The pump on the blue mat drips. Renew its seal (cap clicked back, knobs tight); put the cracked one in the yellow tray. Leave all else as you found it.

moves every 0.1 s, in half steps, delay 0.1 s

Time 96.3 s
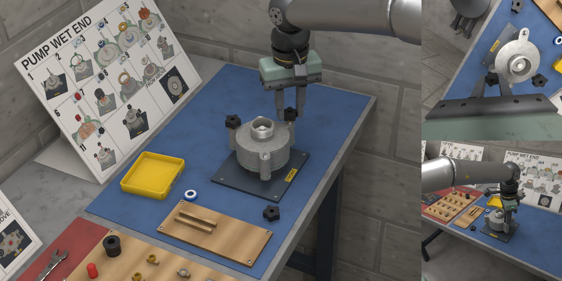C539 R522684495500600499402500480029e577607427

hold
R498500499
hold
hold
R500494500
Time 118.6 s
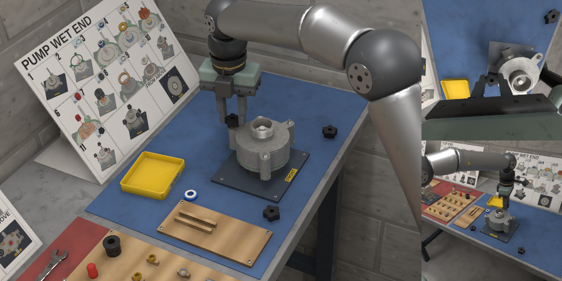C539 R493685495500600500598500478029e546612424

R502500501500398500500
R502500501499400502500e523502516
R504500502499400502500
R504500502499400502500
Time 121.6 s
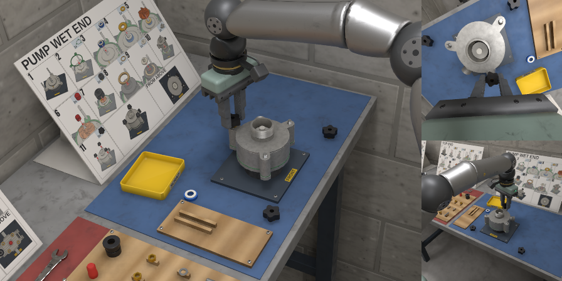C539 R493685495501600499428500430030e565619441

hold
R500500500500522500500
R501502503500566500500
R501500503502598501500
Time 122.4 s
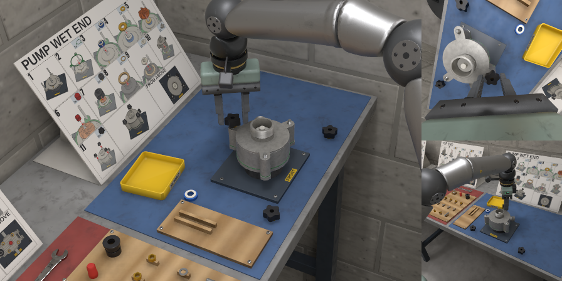C539 R493685495500600500400500509038e561616437

R500498500500608500500
R500500500498608499500
R500500500498608499500e486496488
R500500500501610498500
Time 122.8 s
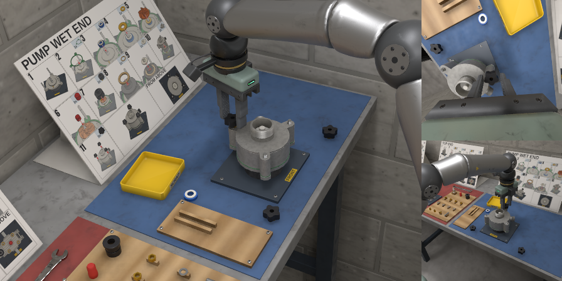C539 R493685495500600499440500580038e557614433

R500500500501610498500
R500500500500608500500
R502500501500608500500
R500500500500608500500
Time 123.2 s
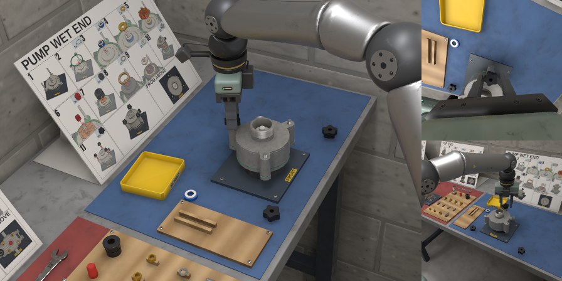C539 R493685495500600500520500598038e554613430

R498500499500608500500
R500500500500608500500e488498492
R500500500498608499500
R500500500498608499500
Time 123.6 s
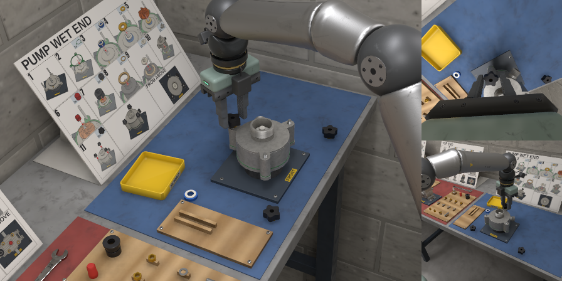C539 R493685495500600500586500551038e550612427

R498500499500608500500
R500500500500608500500
R502500501500608500500
R500500500501608498500
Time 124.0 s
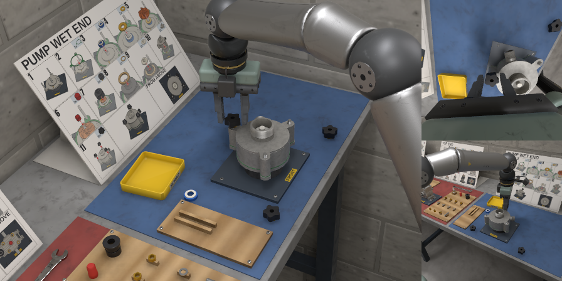C539 R493685495500600499596500471038e547612424

R501500498501608498500
R500500500500588500500
R500500500500544500500
R500500500500512500500
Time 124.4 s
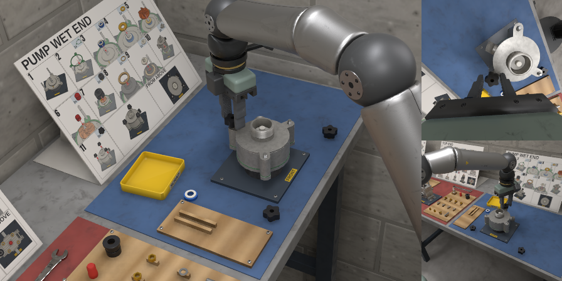C539 R493685495500600500548500412038e543612421

hold
R500500500500498500463
hold
hold
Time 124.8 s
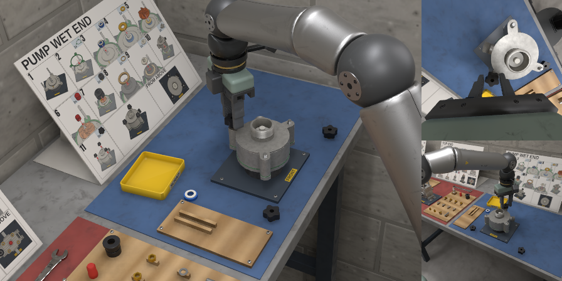C539 R493685495500600499543499410029e543612421

hold
R499500502502480501500
R499500502502436501500
R499500502500402500500
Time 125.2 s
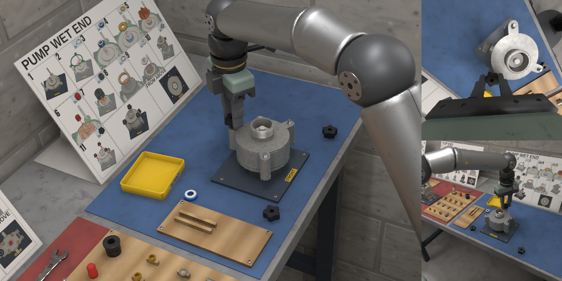C539 R493685495500600500549500413029e543612421

R499500502500392500500e523500516
R499500502499392502500
R500500500499392502500
R502500501499390502500
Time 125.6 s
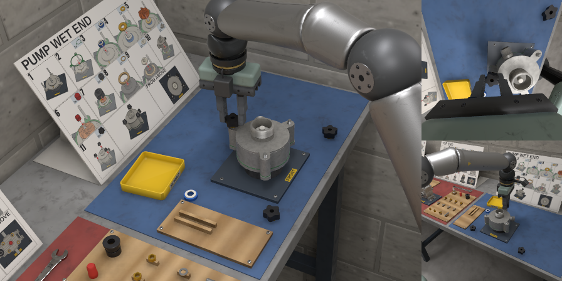C539 R493685495500600500596500473029e547612425

R502500501499390502500
R502500501499392502500
R504500502499392502500
R504500500499392502500
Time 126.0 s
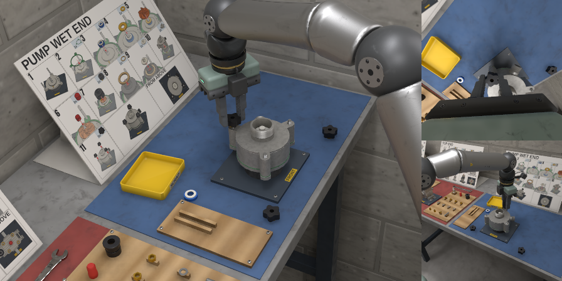C539 R493685495500600500584500554029e550612427

R504500502499392502500
R505500503500392500500
R505500503500392500500
R505500503500392500500e523508521
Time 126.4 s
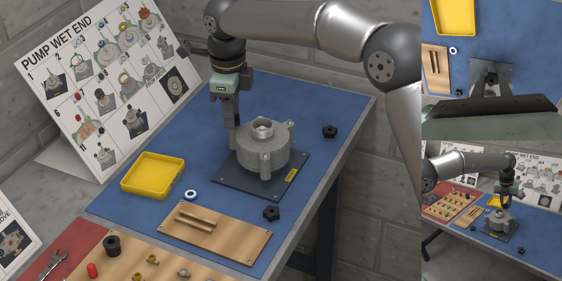C539 R492685495500600500516500599029e553613429

R505500503500392500500
R506500505500392500500
R506500505500392500500
R505500507500392500500
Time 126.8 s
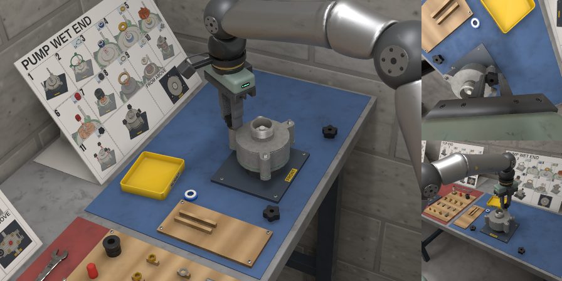C539 R492685495500600500437500578029e558614433

R504500506500392500500
R504500506500392500500
R504500506500392500500
R503500508500392500500
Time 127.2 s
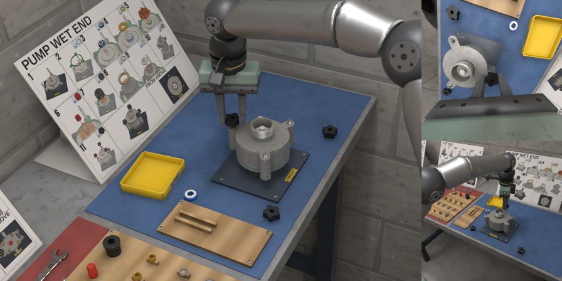C539 R493685494500600499400500505029e561616437

R503500508500392500500e520518526
R501500507502414501500
R501500507502456501500
hold
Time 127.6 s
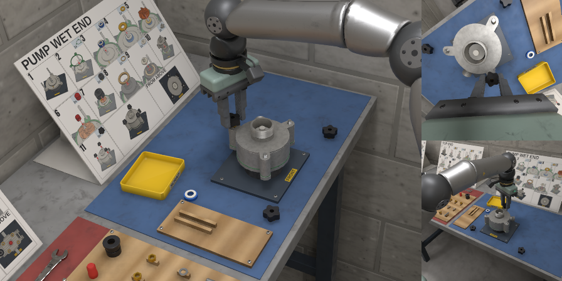C539 R493685494500600499424500435029e565619441

hold
R500500500500500500500
hold
hold
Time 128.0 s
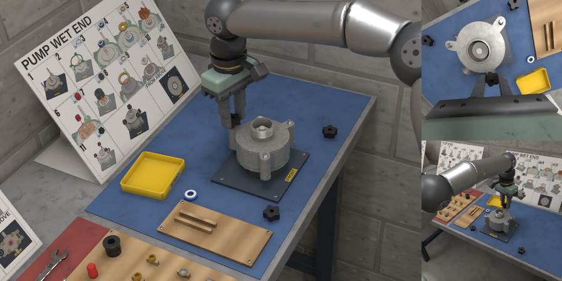C539 R493685494500600499429500430029e566619441

hold
R500500500500502500510
R500500500500500500509
R500500500500502500500
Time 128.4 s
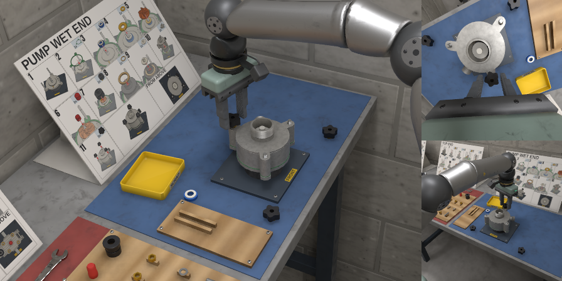C539 R493685494500600500428500430039e565619441

R501500503500536500500
R500502504500580500500
R498500504500602500500
R499500502502608501500
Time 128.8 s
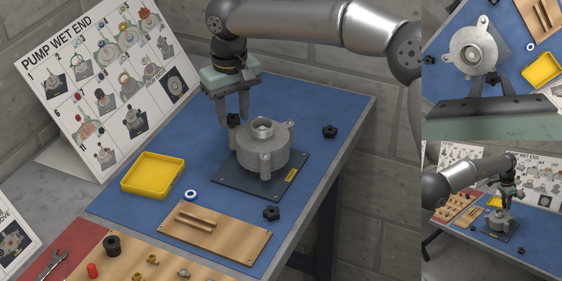C539 R493685495500600499407500464038e564618440

R500500500500608500500
R500498500500608500500
R499500502501608498500
R501500498501608498500
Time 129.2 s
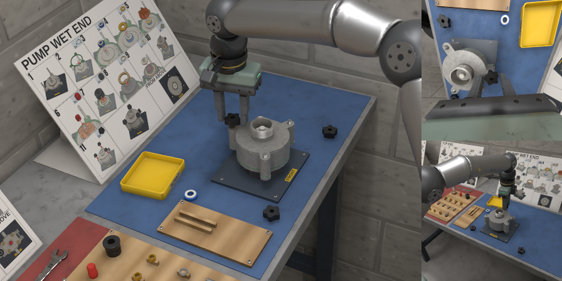C539 R493685495500600500411500545038e560615435

R500500500500608500500e488494487
R500500500500608500500
R500500500500610500500
R500500500500608500500
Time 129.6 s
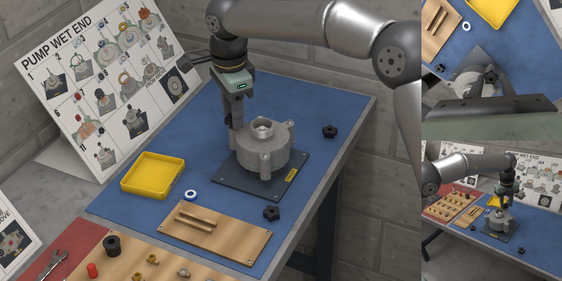C539 R493685495500600500474500596038e557614432

R502500501500608500500
R500500500500608500500
R498498499500608500500
R500500500498608499500
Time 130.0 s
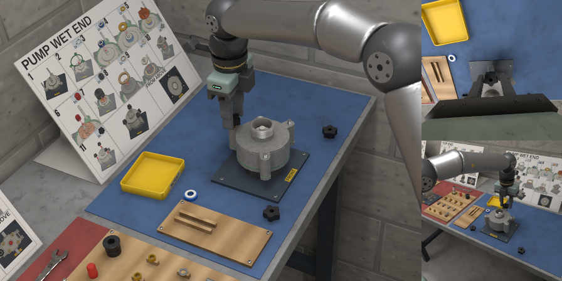C539 R493685495500600500554500584038e553612428

R500500500498608499500
R500500500500608500500
R500500500500608500500e489498490
R500500500500608500500
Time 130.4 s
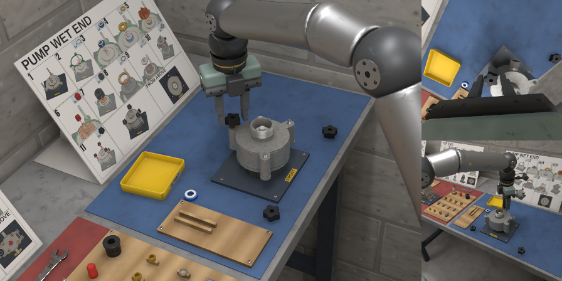C539 R493685495500600500599500516038e549612425

R500500500500608500500
R499500497500608500500
R500500500500610500500
R500500500500608500500
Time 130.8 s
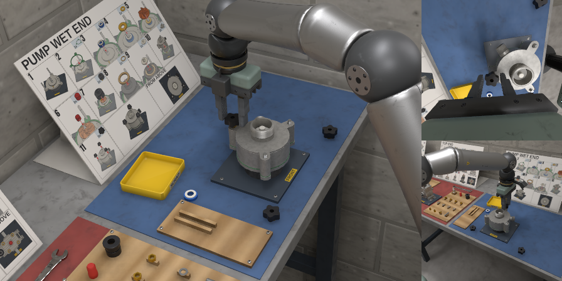C539 R493685495500600500578500438038e546612423

R500500500500574500500
R500500500500530500500
hold
R500500500500500500463
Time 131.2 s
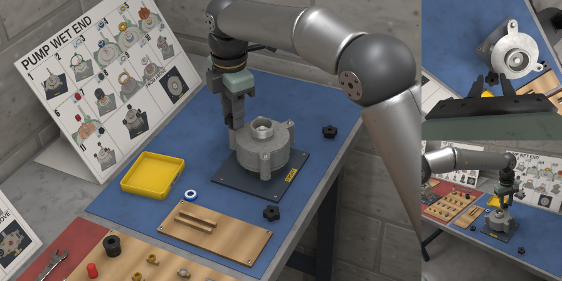C539 R493685495500600500543500410038e543612421

hold
hold
hold
R499500502500498500500
R499500502500466500500
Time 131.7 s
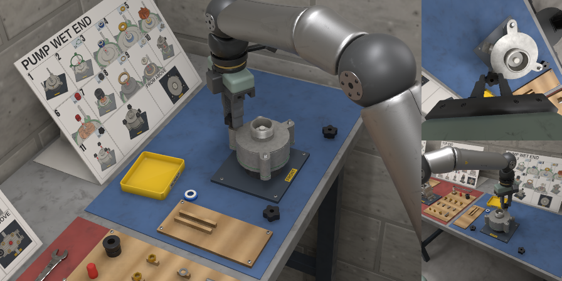C539 R493685495500600500543500410029e543612421

R499500502500424500500
R499500502500402500500
R499500502500396500500e521500515
R501500503500394500500
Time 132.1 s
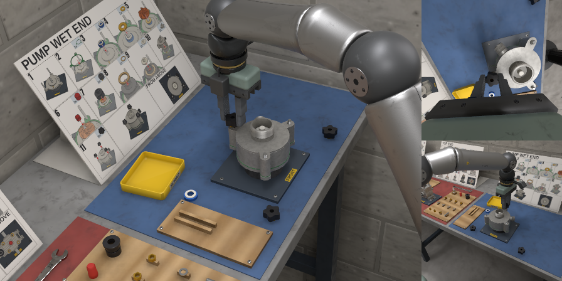C539 R493685495500600500586500448029e545612423

R502500501500394500500
R502500501500396500500
R502500501500396500500
R502500501500396500500
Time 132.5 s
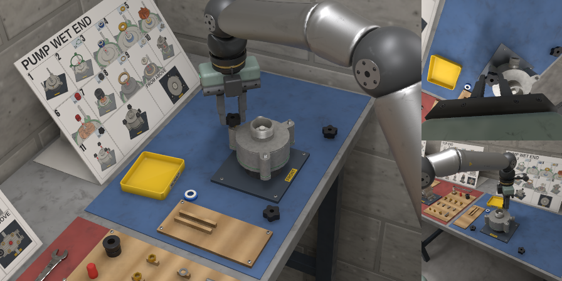C539 R493685495500600500596500527029e549612426

R504500502500396500500
R504500502499394502500
R504500502499396502500
R504500502500396500500
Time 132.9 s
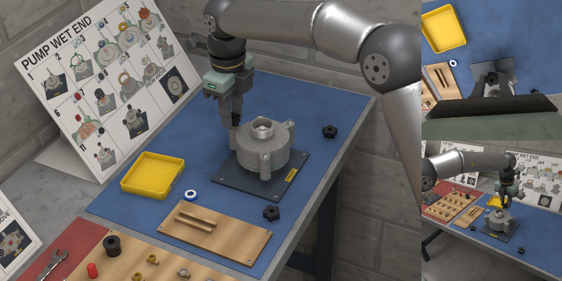C539 R492685495500600500547500588029e552612428

R505500503500396500500e522506518
R505500503500396500500
R504500504500396500500
R504500504500394500500
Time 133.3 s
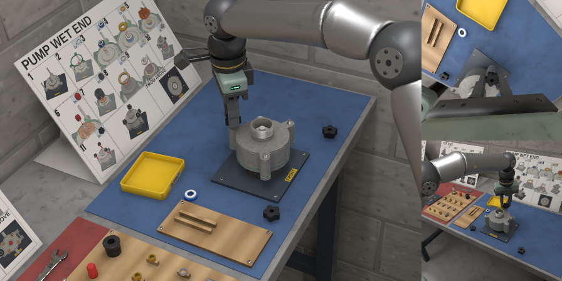C539 R492685495500600500469500595029e556613431

R504500504500396500500
R504500504500396500500
R504500506500396500500
R504500506500396500500
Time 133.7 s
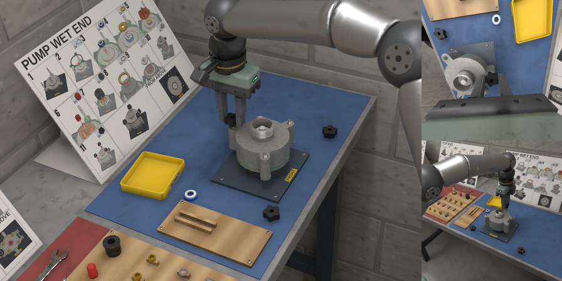C539 R493685494500600500410500543029e559615434

R504500506500396500500
R504498506500428500500e516512517
R502496505502472501500
R502496505
